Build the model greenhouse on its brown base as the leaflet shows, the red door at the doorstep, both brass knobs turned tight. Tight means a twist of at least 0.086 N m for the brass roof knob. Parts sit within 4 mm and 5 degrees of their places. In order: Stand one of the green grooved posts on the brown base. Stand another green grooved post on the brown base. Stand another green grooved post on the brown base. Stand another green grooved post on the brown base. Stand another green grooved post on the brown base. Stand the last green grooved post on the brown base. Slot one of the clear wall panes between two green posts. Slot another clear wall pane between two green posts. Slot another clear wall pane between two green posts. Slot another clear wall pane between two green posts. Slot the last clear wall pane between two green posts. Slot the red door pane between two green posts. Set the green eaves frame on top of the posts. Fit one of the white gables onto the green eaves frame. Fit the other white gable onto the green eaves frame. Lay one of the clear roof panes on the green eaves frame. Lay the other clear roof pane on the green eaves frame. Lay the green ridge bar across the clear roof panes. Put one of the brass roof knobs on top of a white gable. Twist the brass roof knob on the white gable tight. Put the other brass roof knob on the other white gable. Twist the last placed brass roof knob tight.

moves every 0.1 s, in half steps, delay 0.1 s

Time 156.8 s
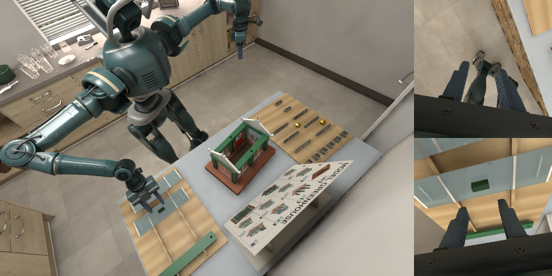C554 R421690304526590465580501560044e339609325 L520641473500600500491500400040e495603542

R500516500
R500532500500500502500
R500544500
R500546500
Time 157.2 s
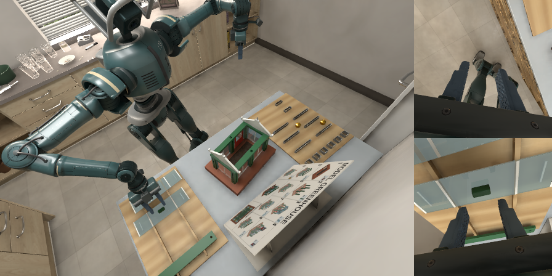C554 R421695303525590465580501560044e342610323 L520641473500600500491501400040e495603542

R500542502
R500530500498500500460
R500516500500500500460
R500508500500500500460
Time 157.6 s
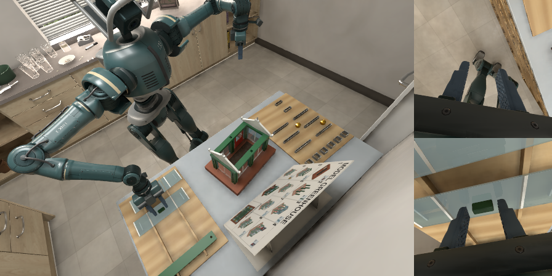C554 R421702304525590465580502560038e345611321 L520641473500600500491501400040e495603542

R500502500500500500467
hold
R500502500
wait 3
R500482500
R500460500
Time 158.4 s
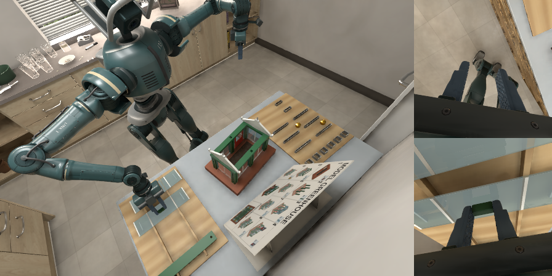C554 R421702304525590465580502560029e344611321 L520641473500600500491500400040e495603542

R502432500
R502414502
R508406503
R513402507e477498516
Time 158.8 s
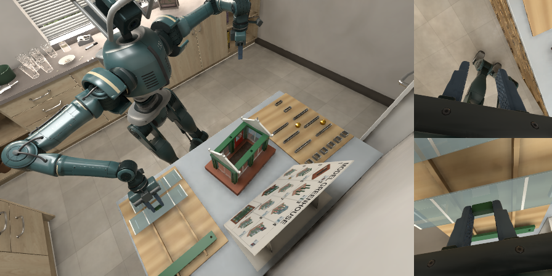C554 R421687304525590465580502560029e338608325 L520641473500600500491501400040e495603542

R519402508502498502500e491506507
R525402512504498504500
R535404515504498504500
R546408522504498504500
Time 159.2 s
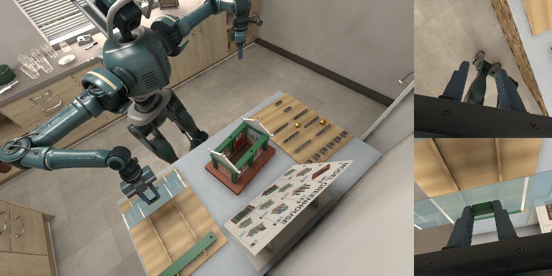C554 R425669305524591466580501560029e337609326 L520641473500600500491501400040e495603542

R559416527507498505500
R573426532509498507500
R588440538511496507500
R599454545511494509500
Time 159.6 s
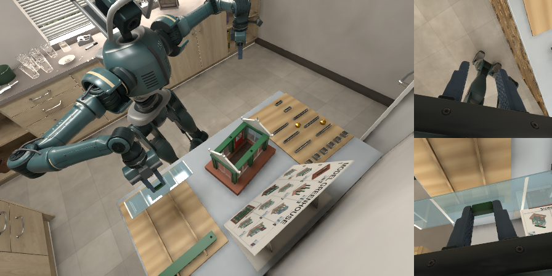C554 R439650312520594472579501562029e358609315 L520641473500600501491501400040e495603542

R605470551511494509500
R613482552513496509500e645488483
R613488552513496511500
R613486552513494511500
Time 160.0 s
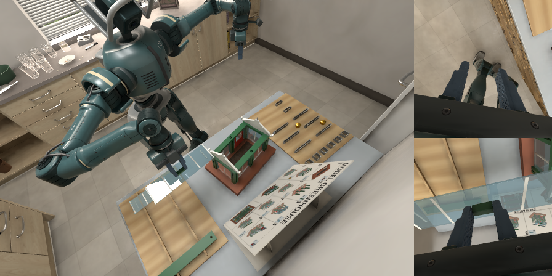C554 R462644322514597482577501564029e388607311 L520641473500600501491501400040e495603542

R613486554513494509500
R611488552513494509500
R611488552511494509500
R613490552511494511500
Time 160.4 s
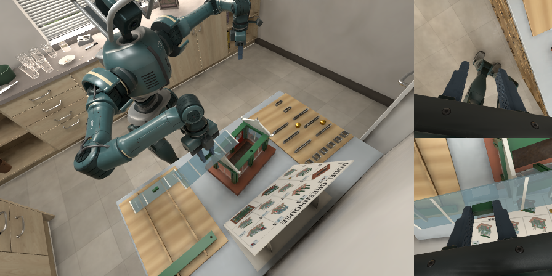C554 R485641333506599492574501568029e416605318 L520641473500600501491501400040e495603542

R609496552511494509500
R607504551511494509500
R600516545511496509500
R592530540509496507500
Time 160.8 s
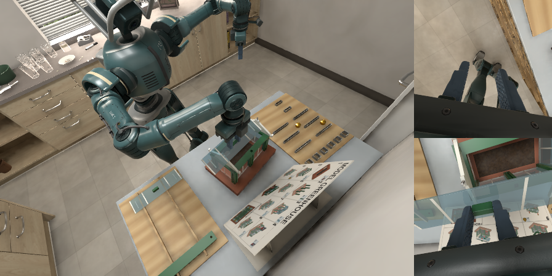C554 R508641344498600500571501571029e439603334 L520641473500600501491501400040e495603542

R571550530507496505500
R550562522
R527558510502498500500
R510544501
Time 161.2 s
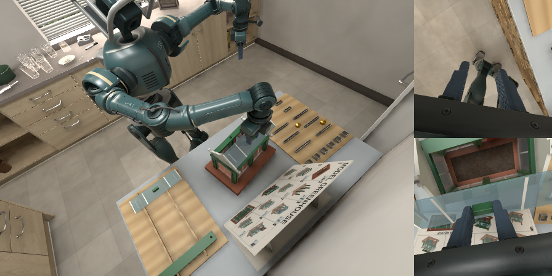C554 R521651351494600505569501572029e450607348 L520641473500600501491501400040e495603542

R502524498500500500500
hold
hold
hold
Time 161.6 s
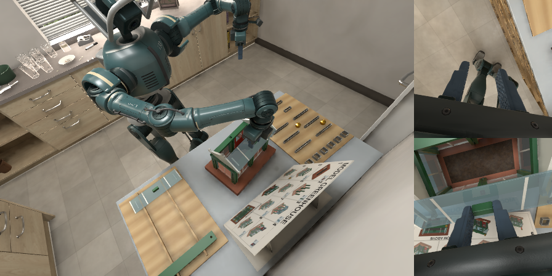C554 R522656351494600505569501572029e450608348 L520641473500600501491501400040e495603542

R496510502
R493520507
R491528509500498500500
R491528509
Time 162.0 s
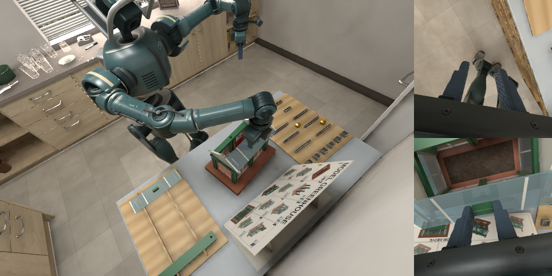C554 R521658352494600505569501572029e449610346 L520641473500600500491501400040e495603542

R493524507
R494516505
R498510502
hold
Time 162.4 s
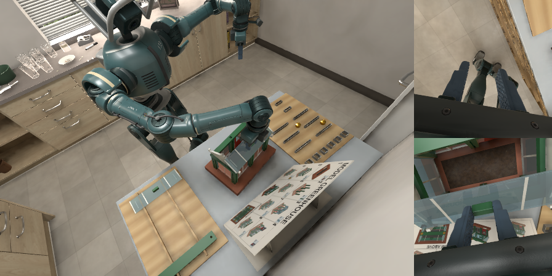C554 R519663353494600505569501573029e448613344 L520641473500600500491500400040e495603542

hold
hold
hold
R498500500500500500515
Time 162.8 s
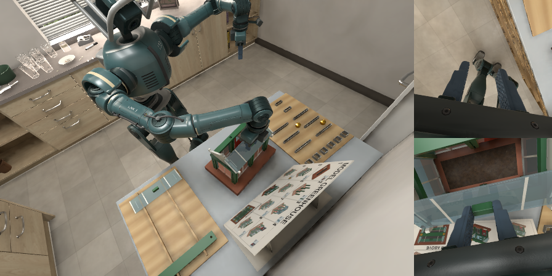C554 R520663353494600505569501573029e448613345 L520641473500600500491501400040e495603542

hold
R500500500
hold
R500496500
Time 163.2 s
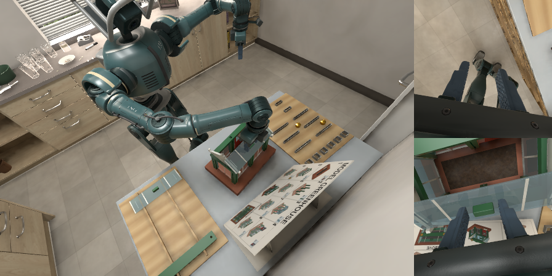C554 R519663353494600505569501573044e448613344 L520641473500600500491501400040e495603542

R500482500
R498464500
R490446503
R476436504
